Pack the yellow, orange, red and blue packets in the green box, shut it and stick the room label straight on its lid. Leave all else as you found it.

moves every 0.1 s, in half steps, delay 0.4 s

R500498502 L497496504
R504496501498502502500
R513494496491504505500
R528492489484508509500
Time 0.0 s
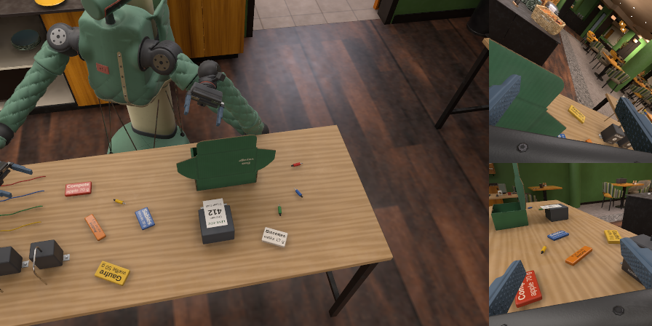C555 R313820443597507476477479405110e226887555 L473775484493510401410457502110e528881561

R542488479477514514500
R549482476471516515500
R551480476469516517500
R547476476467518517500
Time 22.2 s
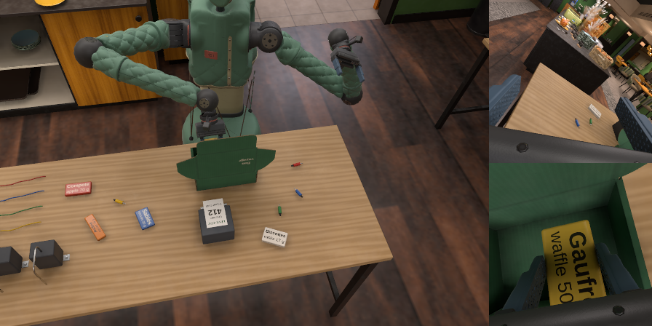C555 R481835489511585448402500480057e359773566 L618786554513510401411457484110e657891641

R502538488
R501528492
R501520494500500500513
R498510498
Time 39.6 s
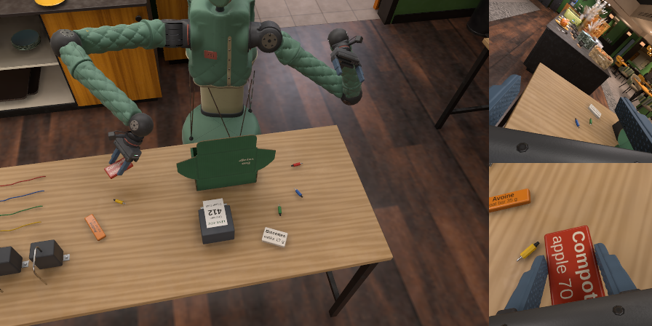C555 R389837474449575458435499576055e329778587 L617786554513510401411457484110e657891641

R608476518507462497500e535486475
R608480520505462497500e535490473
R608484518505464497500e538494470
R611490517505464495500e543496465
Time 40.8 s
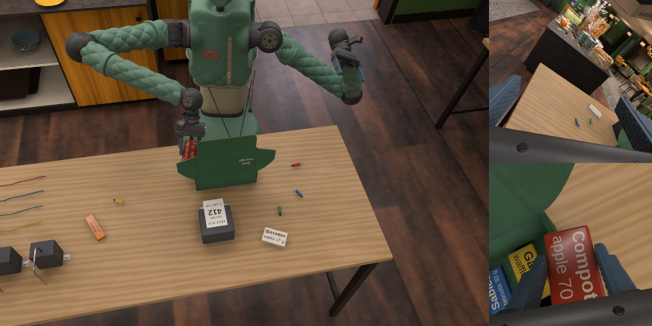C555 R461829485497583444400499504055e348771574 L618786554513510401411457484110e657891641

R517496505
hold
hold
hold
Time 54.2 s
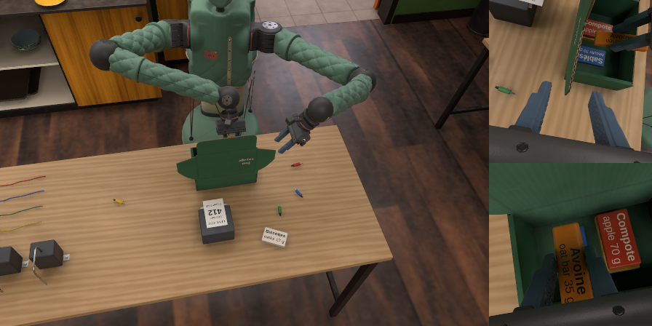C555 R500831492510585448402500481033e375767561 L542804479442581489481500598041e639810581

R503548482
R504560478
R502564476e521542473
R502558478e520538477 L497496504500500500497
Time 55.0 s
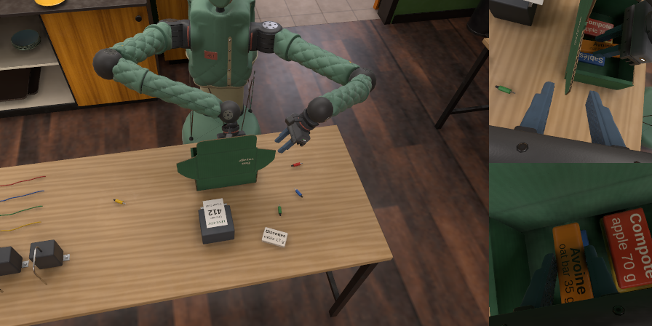C555 R501847486510585448402500481033e378775556 L542804479443581489481500598038e639810580

R498508500
hold
hold
hold
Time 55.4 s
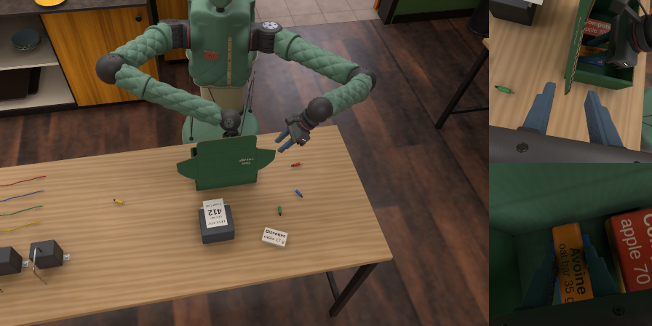C555 R502854484510585448402500481033e380779554 L542804479443581489481500598035e639809581

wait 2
R497482504
R497462508
R494430511500498498500
R489408514500494498500e489472516
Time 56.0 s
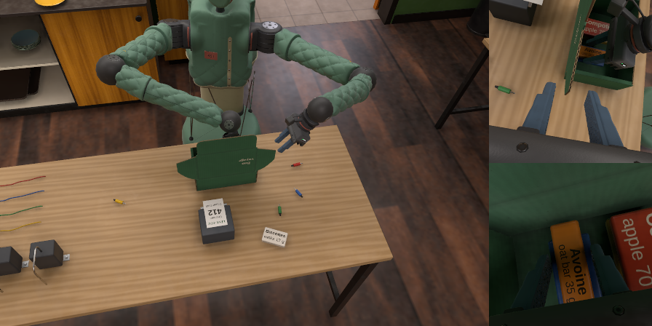C555 R502855483510585448402499481046e380780553 L542804479443581489481500598035e639809581

R482390513500490500500e480466523
R476390510500484500500e470476523
R465398502502474498500e456494521
R456414495502466498500e448512518
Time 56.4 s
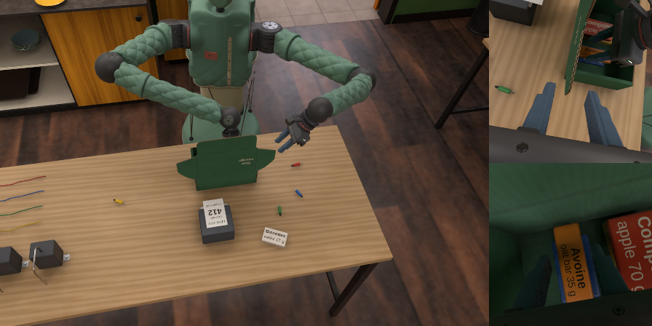C555 R501848484510585448402500480046e378777555 L542804479442581489481500598035e639809581

R451436488502462498500e447528511
R450454485502460498500e450538508
R450466485502460498500
R446466485500460498497
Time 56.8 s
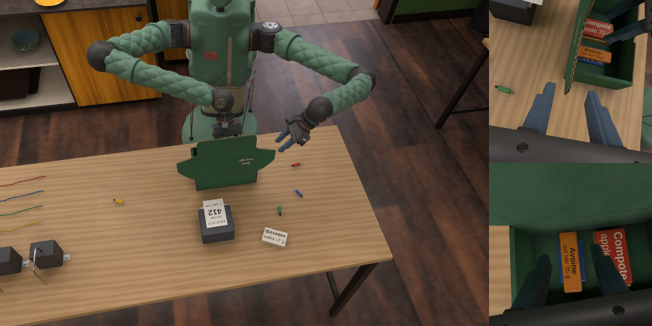C555 R497826486517585450405500468046e370770562 L542804479442581489481500598035e639809581

R440464486501462496500
R433462487501462496500
R427458490499460494497
R425456489499460494500
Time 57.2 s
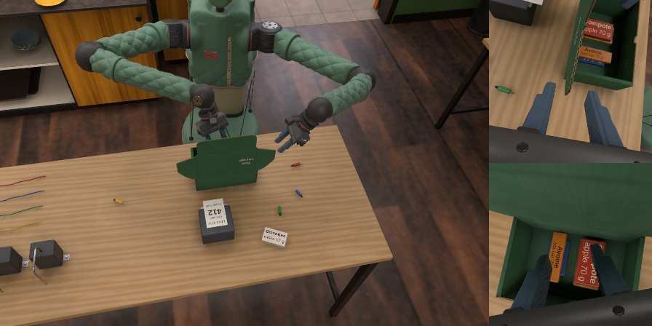C555 R486815483531586459418502443046e358775565 L542804479443581489481500598035e639809581

R425460487499462494497
R431466486499462494500e484536497
R442478482497462495500
R451486475496460497500
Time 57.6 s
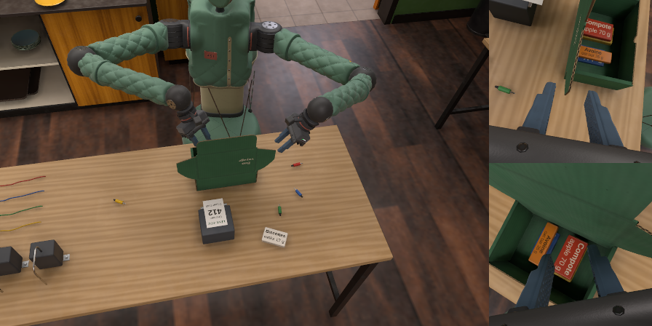C555 R473808479544585470438504422040e347784568 L542804479443581489481500598035e639809581

R465500470496460497500
R471504467496460499500
R473508465496462499500
R475508465496462499500
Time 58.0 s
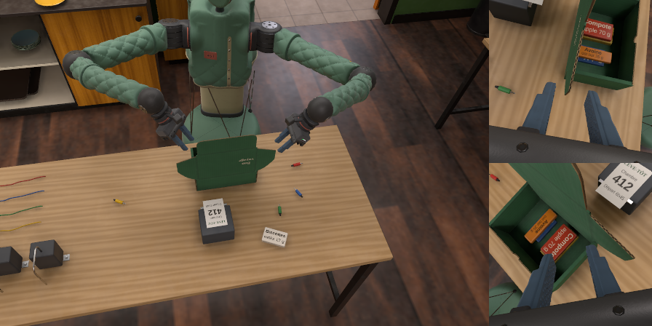C555 R459801476554582483462505407037e341790570 L542804479443581489481500598035e639809581

R477508466494462499500
R479510468494464499500
R483506479496474499500
R488502488498484500500
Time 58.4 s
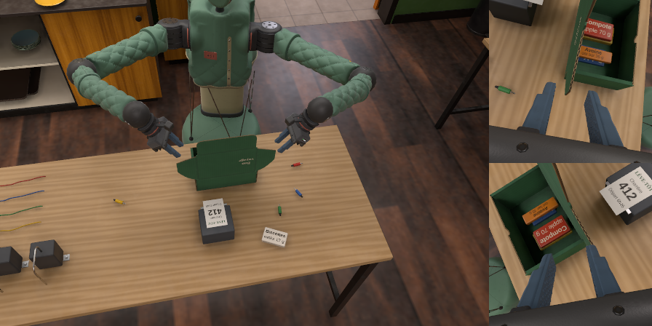C555 R452802468558581497491503400037e346796565 L542804479443581489481500598035e639809581

hold
R496498499500498500500
hold
hold
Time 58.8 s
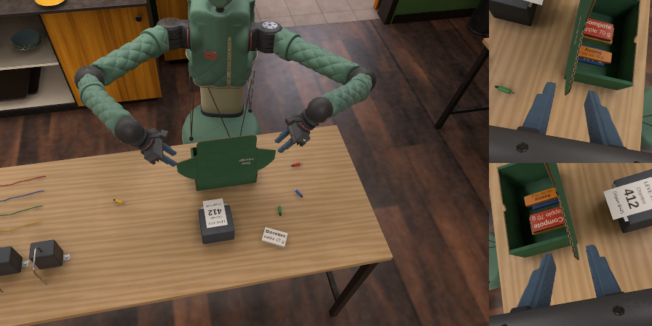C555 R448804461558581510516500401037e353800559 L542804479443581489481500598035e639809581

hold
hold
R503506505 L492504501
R511516506500500500494 L486514500498500500496
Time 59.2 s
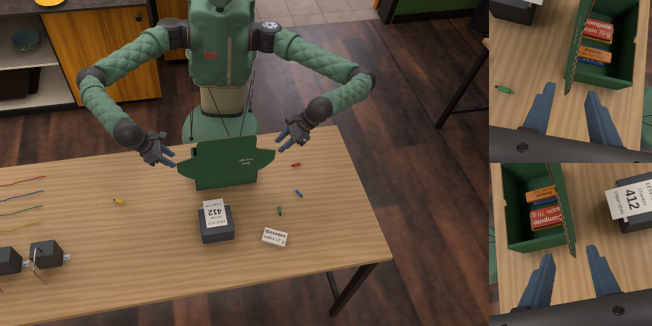C555 R447804460558581511519500402037e355800558 L542804479443581489481500598035e639809581

R519528507 L476528498
R525534508e514516488 L472536497
R527538509 L468540497500500502500
R525536508 L470536495500500502495
R521530508498500500495 L474530496
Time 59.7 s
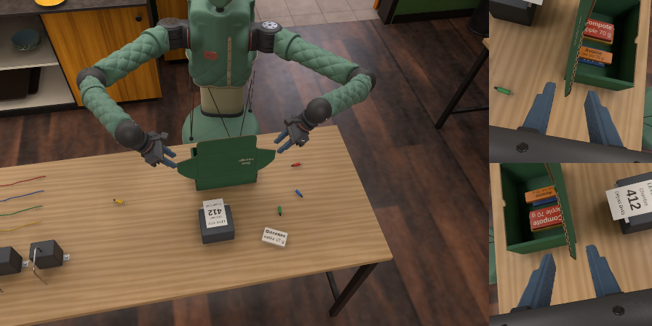C555 R449806461558581511519500402037e354801558 L540806479443581489481500598035e639810581

R515522507 L480520499
L489508502
hold
R499496504 L497496504
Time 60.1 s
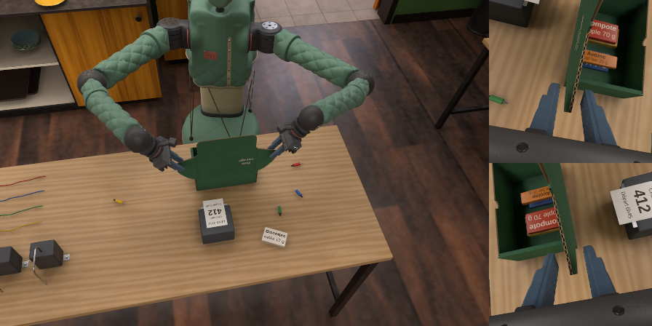C555 R454814462558581511519500402031e354804557 L535814477442581489481500598026e638813579

R499498504500500500474 L498496502500500500474
R498498502
hold
hold
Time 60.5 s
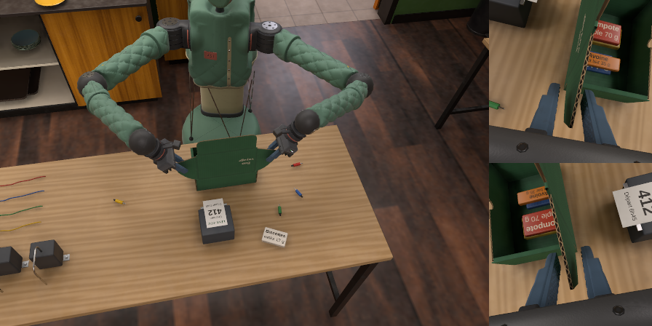C555 R457818462558581511519500402026e354805557 L532818477442581489481500598026e637815578

hold
hold
hold
hold
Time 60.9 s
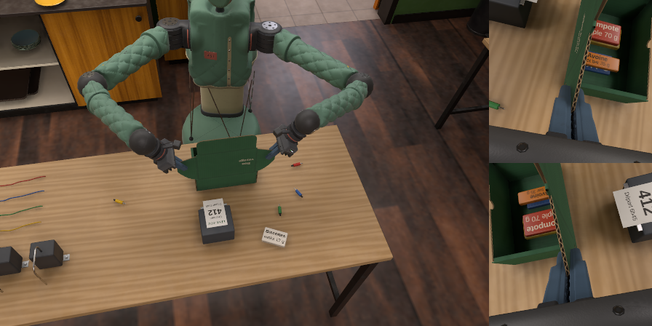C555 R457818462557581511519500402002e354805557 L532818477442580489481500598002e637815578

L496496501
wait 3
R499498506500506500505 L495496505500494500505
R499498508500512500500 L495496507500488500500
R500498512500522500500 L494496511500478500500
R500498514500530500500 L492496513500468500500
R501498516500536500500 L491496515500462500500
R501498516500540500500 L489496516500462500500e508484512
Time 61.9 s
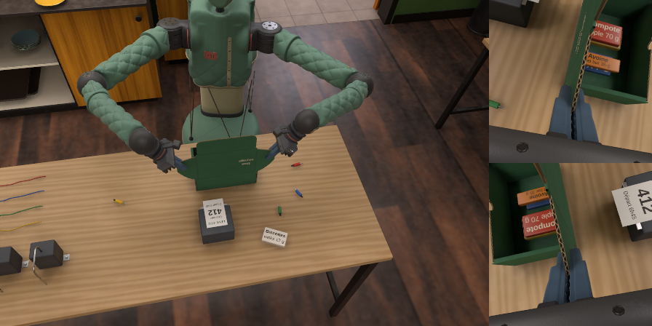C555 R457818463558581509516500401002e354805558 L532818477442580487478500598002e637815578

R503498517500540500500 L489496514500462500500
R503498517500540500500e481484517 L487496514500460500500
R505496517500538500500e487478514 L487496514500460500500
R506496515500538500500 L487496514500460498500
